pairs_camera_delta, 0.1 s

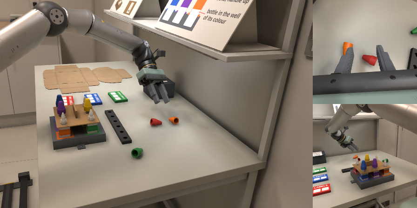R 18 -15 992, 37 89 -28, -66 3 -75, 44. Base. Camera 465, 5 -92 -39

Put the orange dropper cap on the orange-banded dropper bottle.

position x=+32 y=+18 z=+15 rotation rx=+6.9 ry=+11.8 rz=-2.2 | base forward=+0 left=+0 turn_left=+0.0
